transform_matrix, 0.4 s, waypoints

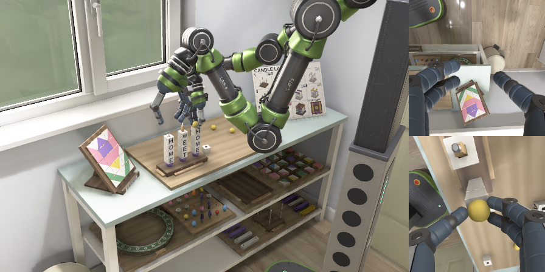R 609 -26 207, 3 -2 -100, 88 -47 3, 23, tips 0 -20 145, 12 21 147, -12 20 147. L 386 450 498, 6 4 -100, 39 92 6, 43, tips 0 30 146, 12 -30 146, -12 -29 146. Base. Camera -297 1341 1075, 46 -74 -49, -84 -55 3
right matrix: 0.471 0.881 0.028 0.609 0.882 -0.471 -0.018 -0.026 -0.003 0.033 -0.999 0.207; gripper: 0.023; thumb: 0.000 -0.020 0.145; index: 0.012 0.021 0.147; middle: -0.012 0.020 0.147
left matrix: -0.920 0.388 0.055 0.386 0.391 0.920 0.042 0.450 -0.035 0.060 -0.998 0.498; gripper: 0.043; thumb: 0.000 0.030 0.146; index: 0.012 -0.030 0.146; middle: -0.012 -0.029 0.146
base: 0.000 0.000 0.000

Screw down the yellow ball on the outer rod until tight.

right matrix: 0.623 0.782 0.031 0.610 0.782 -0.622 -0.026 -0.026 -0.001 0.040 -0.999 0.207; gripper: 0.004; thumb: 0.000 0.001 0.136; index: 0.012 0.004 0.141; middle: -0.012 0.004 0.141
left matrix: -0.920 0.388 0.056 0.386 0.391 0.920 0.043 0.450 -0.035 0.062 -0.997 0.498; index: 0.012 -0.029 0.146; middle: -0.012 -0.028 0.146
